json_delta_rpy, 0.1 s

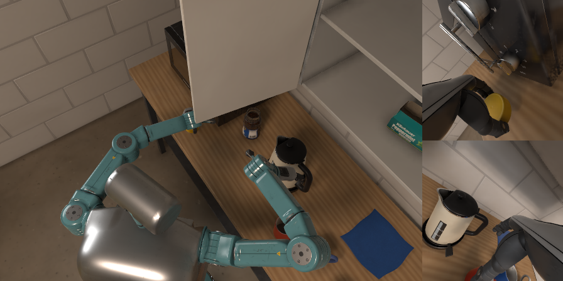R 357 -405 1134, 1 0 -100, 43 -91 1, 96, tips 15 -12 123, 21 106 124, 4 106 125. L 664 13 930, 1 0 -100, -87 -50 0, 59, tips 15 -9 124, 21 -83 125, 4 -83 125. Camera -227 -322 2346, 50 14 -86, 22 -98 -3

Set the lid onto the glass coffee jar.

{"left": {"position": {"x": -5.2, "y": 2.5, "z": 9.3}, "grip": 0.46}}
